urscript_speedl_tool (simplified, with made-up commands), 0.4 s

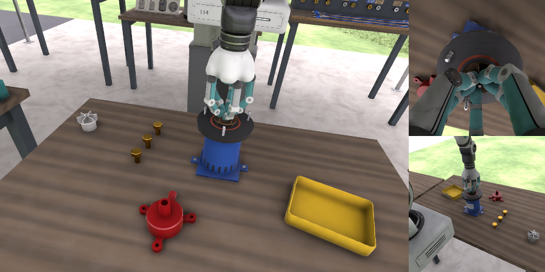R 68 307 504, -1 100 0, 77 1 -63, 10, tips 0 -6 145, 11 -1 143, 11 12 144, -11 13 144, -11 0 143. Base. Camera 475, 4 60 80, 100 -7 0

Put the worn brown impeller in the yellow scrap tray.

speedl(in_tool([0.000, 0.000, -0.042, 0.00, 0.00, 0.00]), a=5)
rq_move(206)
set_thumb([0.000, 0.001, -0.003])
set_index([0.000, 0.000, 0.000])
set_middle([-0.001, 0.002, -0.001])
set_ring([0.002, 0.002, 0.002])
set_little([0.000, -0.003, 0.000])
set_base([0.000, 0.000, 0.000])
